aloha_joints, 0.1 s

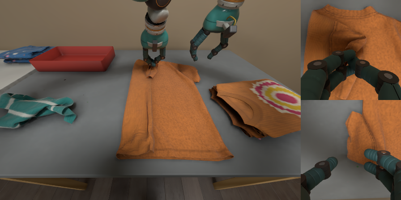R joints 75 49 -66 80 71 -77 -43, 586 -205 894, 25 0 -97, 0 100 0, 41, tips 0 -29 146, 12 28 147, -12 28 147. L joints 89 19 -88 62 -116 63 -18, 612 -12 854, 45 2 -89, 2 -100 -2, 0, tips 0 4 145, 12 -1 147, -12 5 144. Torso joints 486. Base. Head 0 45. Camera 189 0 1046, 71 0 -71, 0 -100 0
[1.558, 0.328, -1.533, 1.082, -2.024, 1.107, -0.318, 0.00, 0.000, 0.004, 0.145, 0.012, -0.001, 0.147, -0.012, 0.005, 0.144, 1.313, 0.854, -1.149, 1.405, 1.241, -1.340, -0.742, 0.32, 0.000, -0.029, 0.146, 0.012, 0.028, 0.147, -0.012, 0.028, 0.147, 0.486, 0.000, 0.000, 0.000, -0.001, 0.786]

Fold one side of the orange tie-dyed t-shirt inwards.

[1.566, 0.299, -1.536, 1.084, -2.054, 1.103, -0.268, 0.00, 0.000, -0.027, 0.123, 0.012, 0.025, 0.131, -0.012, 0.023, 0.131, 1.312, 0.854, -1.149, 1.405, 1.241, -1.340, -0.742, 0.32, 0.000, -0.030, 0.145, 0.012, 0.028, 0.146, -0.012, 0.028, 0.146, 0.486, 0.000, 0.000, 0.000, -0.001, 0.786]
